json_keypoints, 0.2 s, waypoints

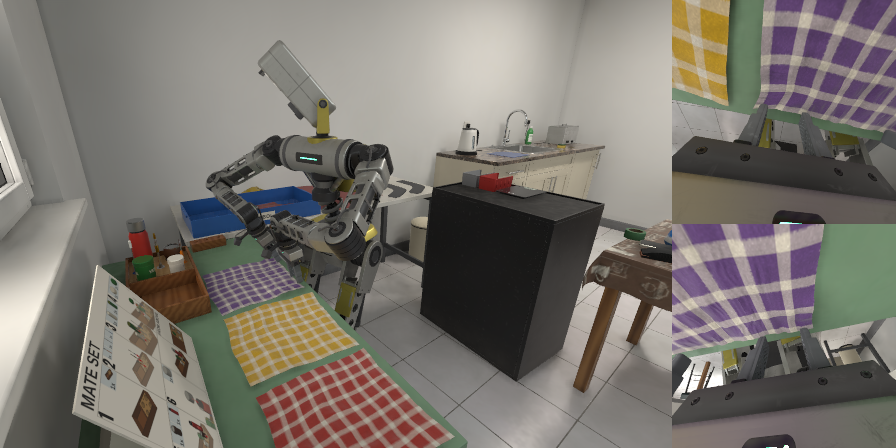R 159 -152 34, -40 14 -90, -34 -94 0, 45. L 218 21 33, -16 6 -99, -34 -94 0, 45. Base. Camera 902 746 592, -73 -58 -35, -62 78 -1
{"right": {"points": [207.2, -168.9, 142.6, 169.9, -121.1, 34.0, 148.2, -182.1, 34.0]}, "left": {"points": [237.0, 13.5, 150.8, 206.8, -9.6, 32.5, 229.0, 51.2, 32.7]}, "base": [0.0, 0.0, 0.000]}

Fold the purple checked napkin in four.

{"right": {"points": [206.4, -166.7, 135.1, 174.0, -106.4, 26.3, 142.8, -193.2, 26.5]}, "left": {"points": [234.0, 7.1, 144.0, 199.2, -29.5, 25.8, 230.7, 57.3, 25.7]}, "base": [-0.4, 0.0, 0.000]}
